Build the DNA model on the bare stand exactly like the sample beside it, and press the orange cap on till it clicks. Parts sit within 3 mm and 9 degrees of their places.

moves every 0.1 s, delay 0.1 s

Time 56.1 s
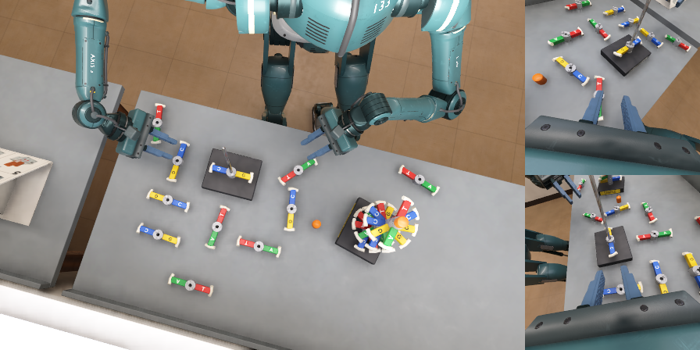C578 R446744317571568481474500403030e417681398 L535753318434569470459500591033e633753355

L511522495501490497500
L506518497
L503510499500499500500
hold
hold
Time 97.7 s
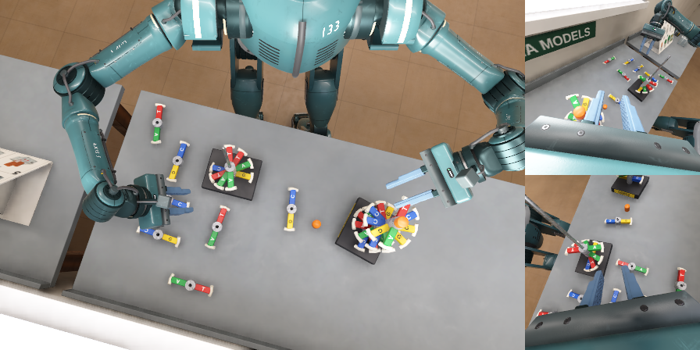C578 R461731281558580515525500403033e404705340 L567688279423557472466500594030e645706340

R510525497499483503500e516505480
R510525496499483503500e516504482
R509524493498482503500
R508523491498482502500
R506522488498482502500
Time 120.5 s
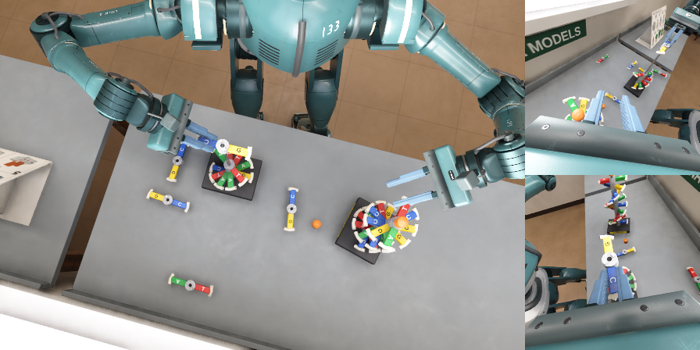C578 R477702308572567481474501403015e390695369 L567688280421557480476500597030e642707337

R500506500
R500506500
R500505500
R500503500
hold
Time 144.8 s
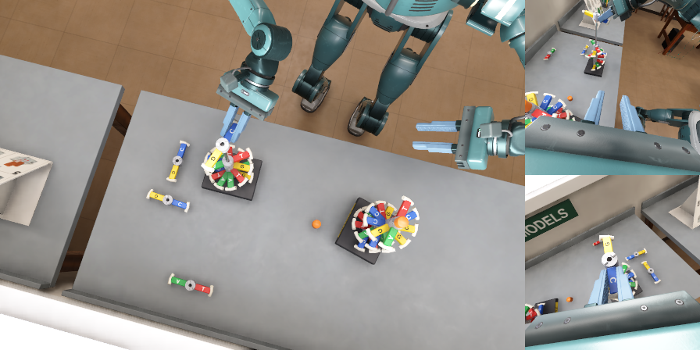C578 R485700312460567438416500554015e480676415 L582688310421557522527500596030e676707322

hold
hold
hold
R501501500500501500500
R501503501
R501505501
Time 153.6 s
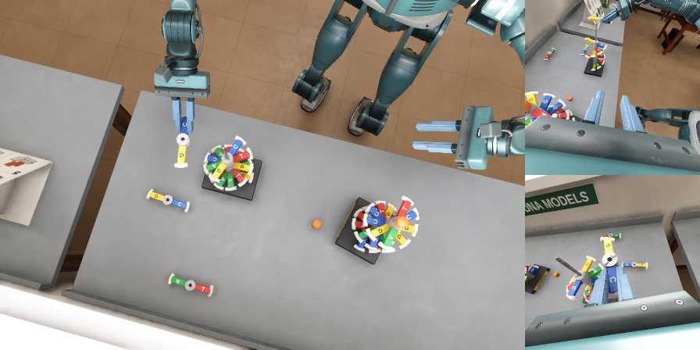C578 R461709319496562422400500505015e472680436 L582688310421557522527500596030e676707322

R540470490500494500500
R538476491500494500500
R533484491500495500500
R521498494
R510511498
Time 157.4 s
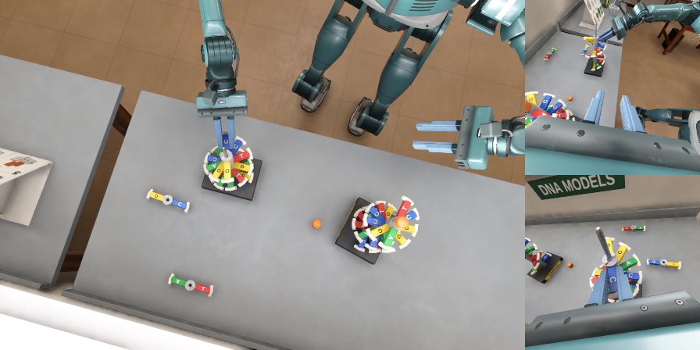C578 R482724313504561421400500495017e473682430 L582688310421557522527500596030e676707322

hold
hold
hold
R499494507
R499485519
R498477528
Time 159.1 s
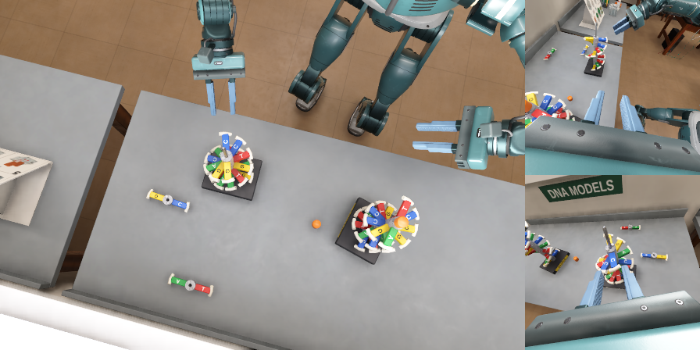C578 R481711330504562422400500495033e470680447 L582688310421557522527500596030e676707323

B509485507
B512481509
B514478511
B516475513
B518472514
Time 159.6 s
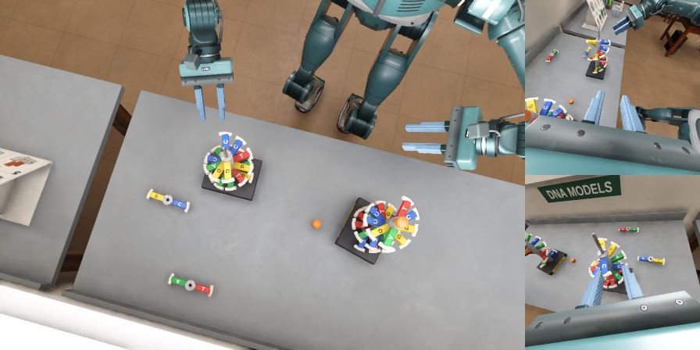C578 R473712325507562422400500491033e456680441 L575688309420557520524500597030e667707325

B520469515
B522467517
B524465518
B524463518
B524462518
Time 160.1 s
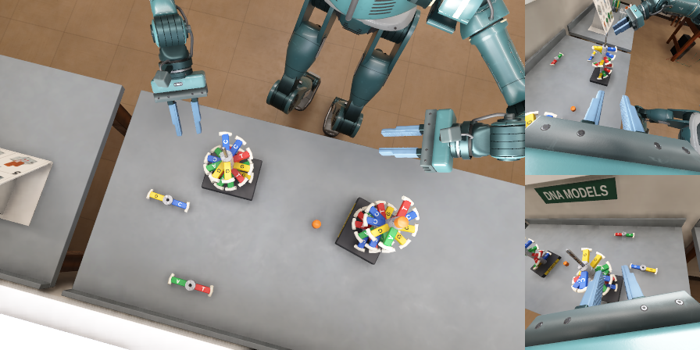C578 R461711317511562422401500486033e439680433 L563688306419557515518500598030e655707327

B525462519
B525463519
B525463519
B524463519
B523465518
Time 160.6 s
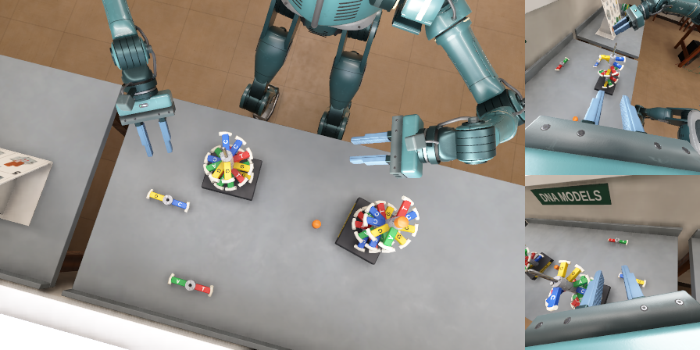C578 R445712305516562423402500479033e416680419 L548688302419557509512500599030e638707329

B522467517
B521469515
B518471514
B516474513
B514478511
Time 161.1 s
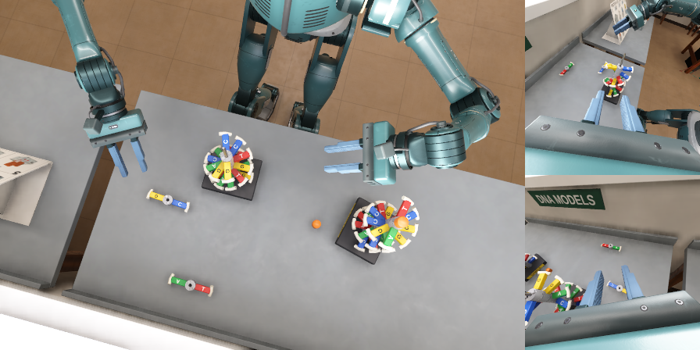C578 R432712294521562424404500473033e396680407 L535688297418557504505500600030e624707330

B512482509
B510485507
B507489506
B504494503
hold
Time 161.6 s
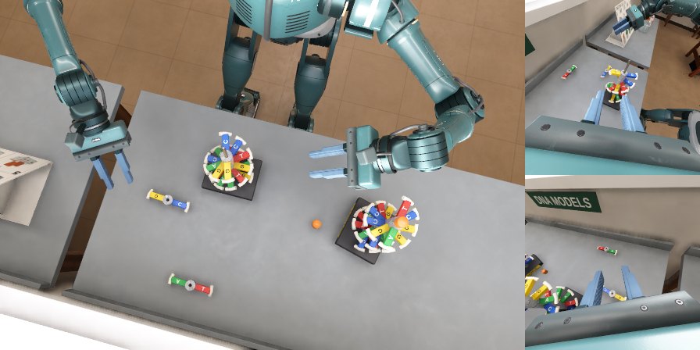C578 R425712288524562425405500470033e385680399 L528688295418557502502500600030e615707330

hold
hold
R500500500
hold
hold
R501513501500493500500
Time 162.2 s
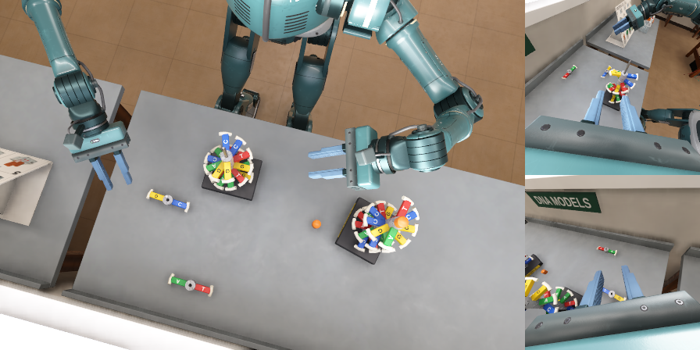C578 R425712288524562425405500470033e385680399 L528688295418557502502500600030e615707330

R501526501501486500500
R500533501501483500500
R502532502501483501500
R502533503501482501500
R502532503501482501500
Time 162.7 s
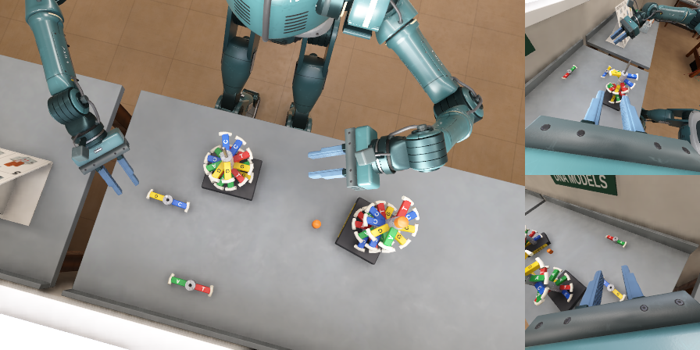C578 R426726289541563435416500447033e384687397 L528688295418557502502500600030e615707330

R501533502501482501500
R501532502501482501500
R501532503500482501500
R501532503500483501500
R501533503501483502500
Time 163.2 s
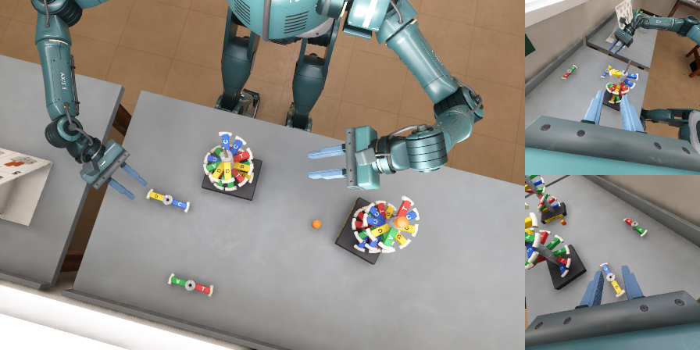C578 R426743290560565453438501422033e387698391 L528688295418557502502500600030e615707330

R500533503501482502500
R500532503500482501500
R500531504500484501500
R500526502500489501500
R500521501500494501500
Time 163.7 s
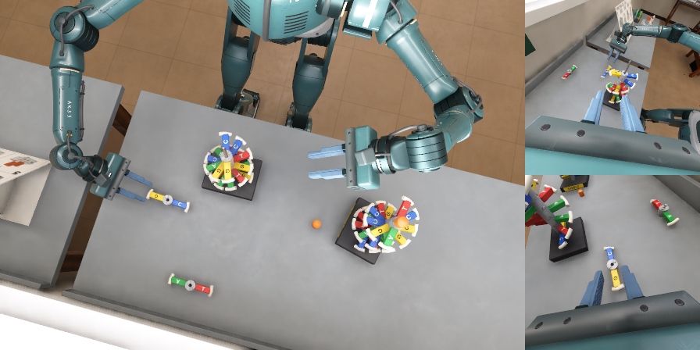C578 R426760292570567474464500407033e393707380 L528688295418557502502500600030e615707330

R500512501
hold
hold
hold
R505511498500500501497e503501496
R509522496e507506493
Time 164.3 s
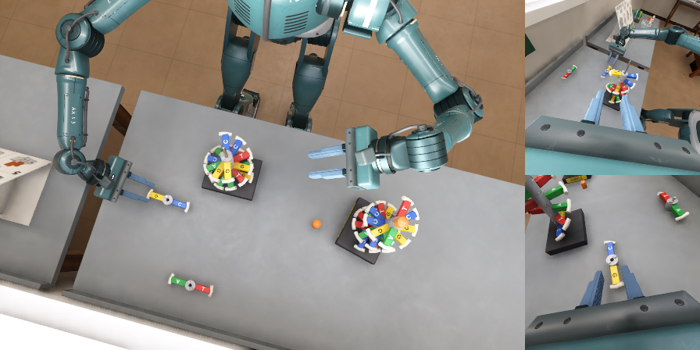C578 R426765292570567476467500405032e396710377 L528688295418557502502500600030e615707330

R511524496
R509520497500501500500
R506514498
R504509499
R502504499
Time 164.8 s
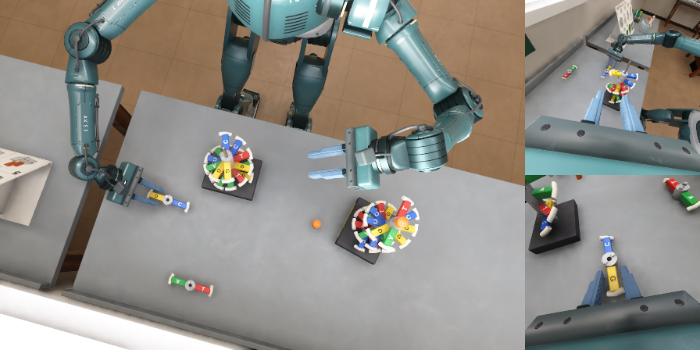C578 R431775291570568476467500406030e399714375 L528688295418557502502500600030e615707330

hold
hold
R500500500500500500470
hold
hold
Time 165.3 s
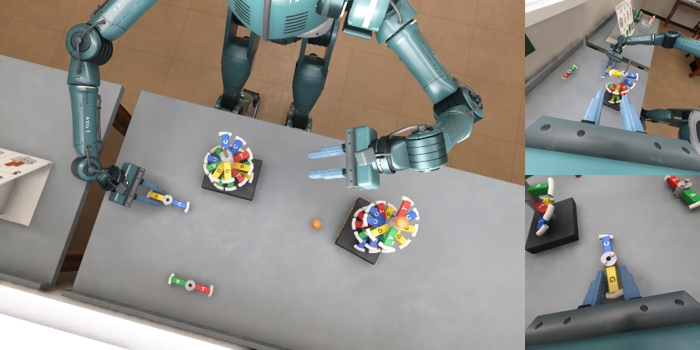C578 R431776290569568475467500406018e400714375 L528688295418557502502500600030e615707330

hold
hold
hold
R500497500
R500483500
R501466500500501500500
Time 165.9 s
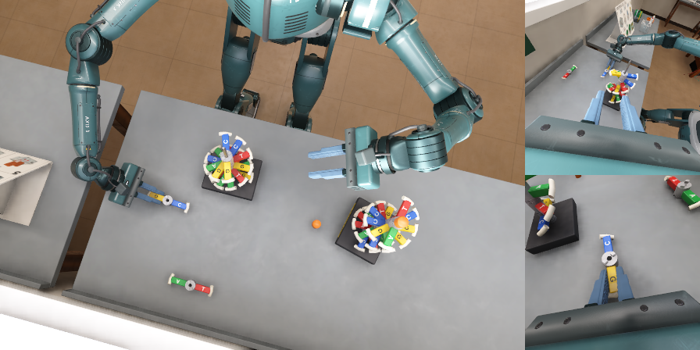C578 R431775290569568476467500406015e399714375 L528688295418557502502500600030e615707330

R504453501500504500500
R508448503500507500500
R510448505500508500500
R513448506501508499500
R514448506501508499500e490473513
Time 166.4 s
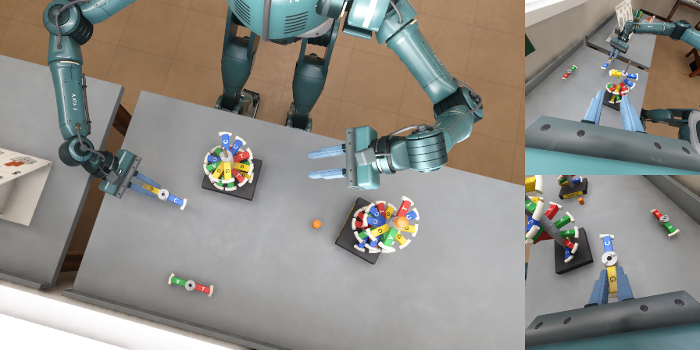C578 R435749292566568468457500410015e392703382 L528688295418557502502500600030e615707330

R514449506500508500500e491473512
R514448506500508500500e494474512
R515449506500508499500e496476510
R517449507500508499500
R518450509500508500500
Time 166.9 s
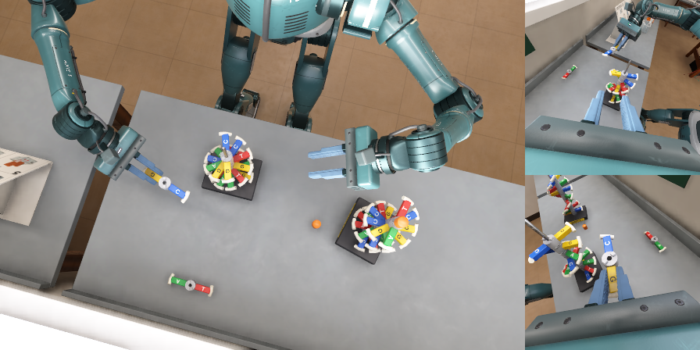C578 R443721295561567459444500417015e388689388 L528688295418557502502500600030e615707330

R521452510500508500500
R525455511500508500500
R531461514500508500500
R536468517500508500500e506474502
R541479520500508499500e508474500
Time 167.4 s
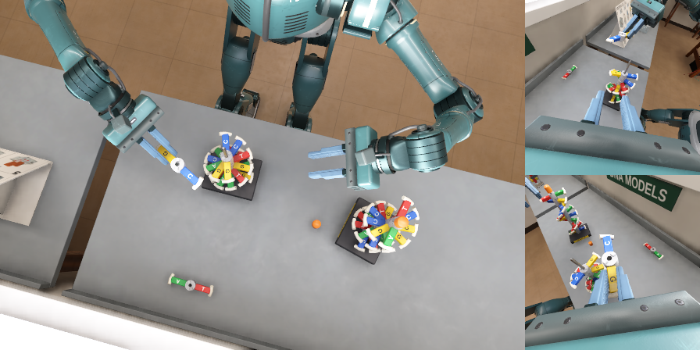C578 R457698301554568450432500427015e389676391 L528688295418557502502500600030e615707330

R544491522501508499500
R542502520501507499500
R535509517500506500500
R521514510500504500500
R509516504
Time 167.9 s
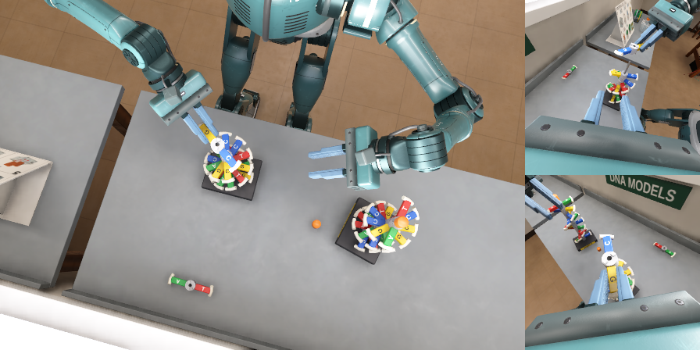C578 R478696311547568443423500436015e393665389 L528688295418557502502500600030e615707330

R502512501
hold
hold
hold
R499500500500501500500
R499502500
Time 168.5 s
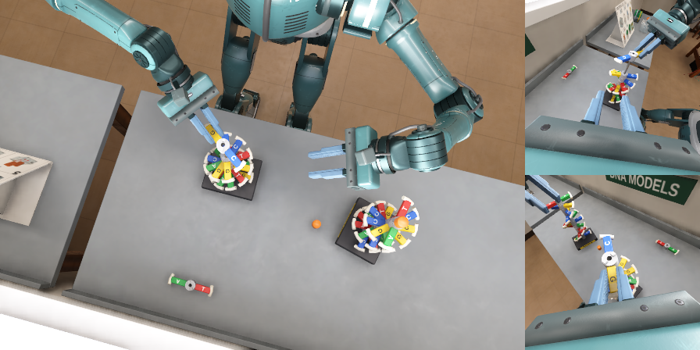C578 R479700311547568443423501437015e394665388 L528688295418557502502500600030e615707330

R499504501
R500506500
R500506500
R500506500
R500506500
